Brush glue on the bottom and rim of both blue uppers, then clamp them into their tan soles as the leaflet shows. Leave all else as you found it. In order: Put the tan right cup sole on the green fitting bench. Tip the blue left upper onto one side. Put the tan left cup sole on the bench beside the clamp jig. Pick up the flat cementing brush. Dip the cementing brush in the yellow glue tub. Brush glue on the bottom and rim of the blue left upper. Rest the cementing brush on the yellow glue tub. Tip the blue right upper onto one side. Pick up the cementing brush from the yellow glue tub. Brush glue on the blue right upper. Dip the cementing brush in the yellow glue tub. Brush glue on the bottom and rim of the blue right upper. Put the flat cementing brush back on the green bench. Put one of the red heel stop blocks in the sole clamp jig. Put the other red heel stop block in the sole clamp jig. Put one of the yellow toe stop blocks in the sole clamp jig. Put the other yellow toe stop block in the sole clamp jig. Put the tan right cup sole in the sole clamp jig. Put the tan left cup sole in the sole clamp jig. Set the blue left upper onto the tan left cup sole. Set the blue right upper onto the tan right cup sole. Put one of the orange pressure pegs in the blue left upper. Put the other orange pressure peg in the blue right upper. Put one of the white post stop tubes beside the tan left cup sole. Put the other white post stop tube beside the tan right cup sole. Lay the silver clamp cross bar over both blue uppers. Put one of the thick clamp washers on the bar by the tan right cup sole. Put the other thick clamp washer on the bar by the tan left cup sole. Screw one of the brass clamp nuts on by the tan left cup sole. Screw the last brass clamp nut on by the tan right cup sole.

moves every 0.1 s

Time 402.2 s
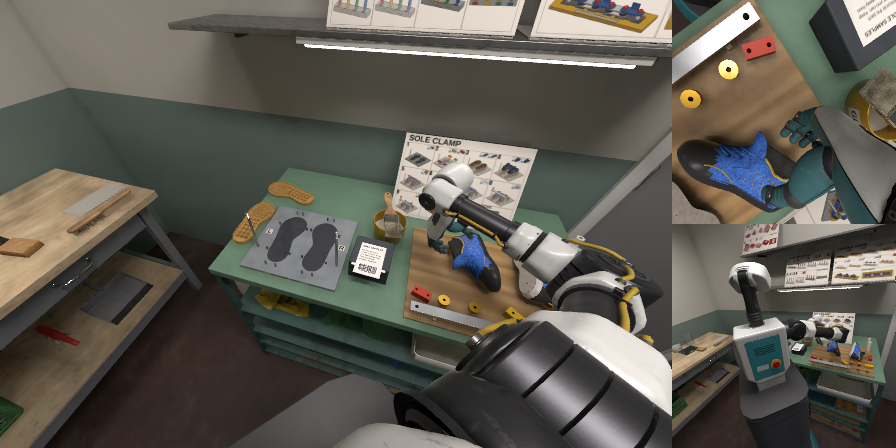C546 R585640368575567499433575501067t515506624i521588625m504588625r488588621l473590609e597587299 E470545

hold
hold
hold
hold
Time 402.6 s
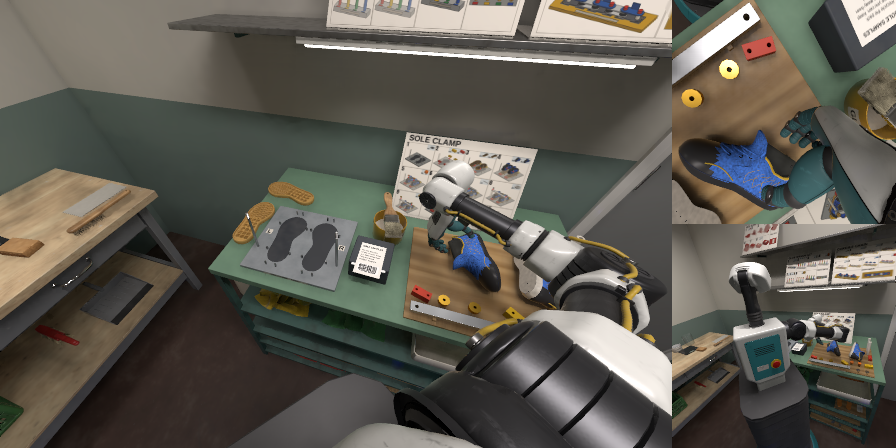C546 R585640368574567499433574501067t515506624i521588625m504588625r488588621l473590609e597586299 E470545

hold
Rt500498500i500503500m501501500r500499500
Rt500493501i501509501m501506501r500484496l501494502
Rt500486500i502511501m502512501r501460478l504468498
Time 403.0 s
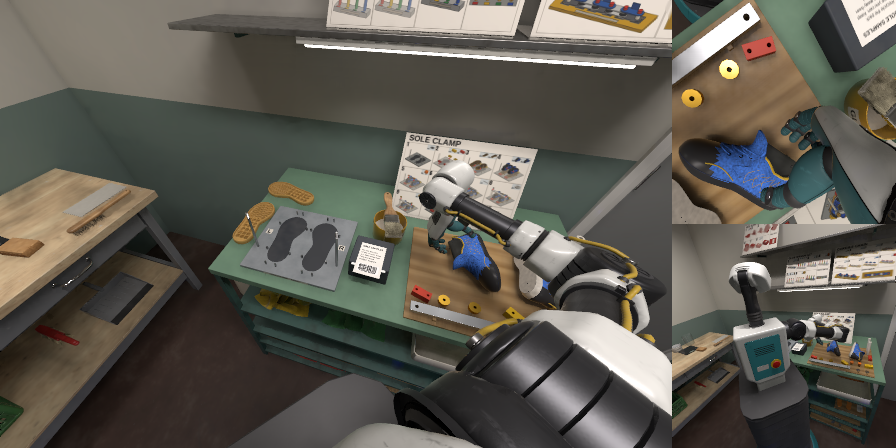C546 R585640368574567499433574501077t515501625i522594626m504591625r488578619l473586610e597586299 E470545

Rt500485498i502514498m502516500r502457459l507449476
Rt500489498m502513500r502470455l505458455
Rr501490470l502483455
Rr501498488l499499474
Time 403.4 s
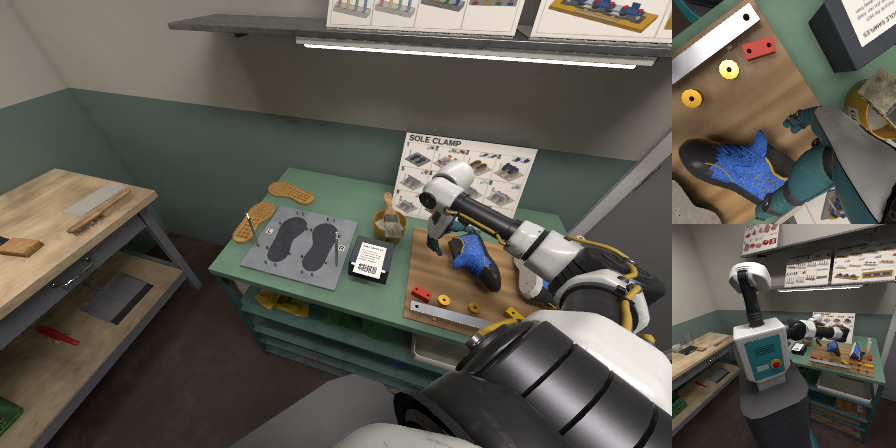C546 R585640368574567499433574501096t515488623i523605624m507606626r490539571l479538565e597586299 E470545

Rr501500497l500501493
Rr500500498l501500498
Rr500501496l501501498
Rr500500498l500500499
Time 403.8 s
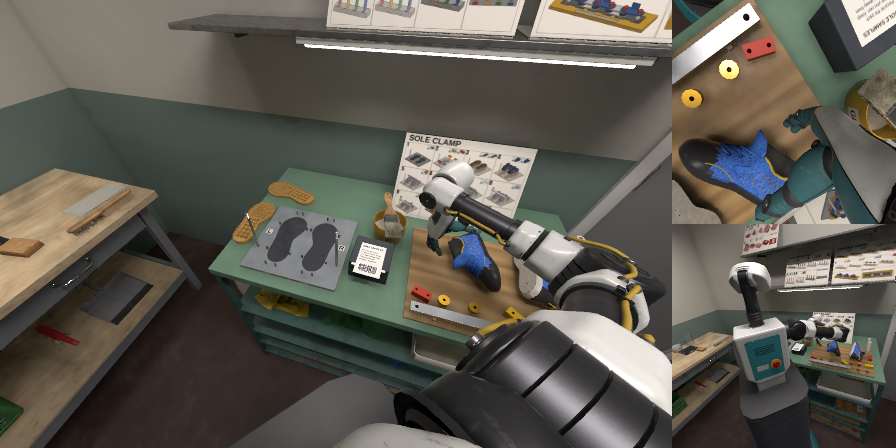C546 R585640368574567499433574501096t515488623i523606624m507606626r490540568l479539560e597586299 E470545

R499498500t500509502i500494502m500495500r500501498l500500499
R493497504501500504500t500517502i500483502m500488500
R485496510501501509500t500516501
R476493519501501514500t500511500i500489500m500489500
